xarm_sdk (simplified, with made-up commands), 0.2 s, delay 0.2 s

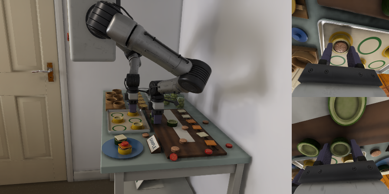R 319 -18 40, 0 0 -100, -11 -99 0, 54. L 227 155 42, 0 0 -100, -11 -99 0, 43. Base. Camera -38 -1059 495, 26 92 -29, 96 -26 4
right.set_servo_cartesian([319.2, -18.4, 40.2, 179.9, 0.1, -6.4])
right.set_gripper_position(488)
left.set_servo_cartesian([226.5, 154.8, 41.7, -179.9, -0.1, -6.1])
left.set_gripper_position(389)
base.move(0.0, 0.0, 0.0)

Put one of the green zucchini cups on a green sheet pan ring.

right.set_servo_cartesian([272.2, -26.9, 74.1, 179.9, 0.1, -6.4])
right.set_gripper_position(478)
left.set_servo_cartesian([249.7, 136.4, 72.6, -180.0, -0.1, -6.2])
left.set_gripper_position(606)
base.move(-0.2, 0.1, 0.0)
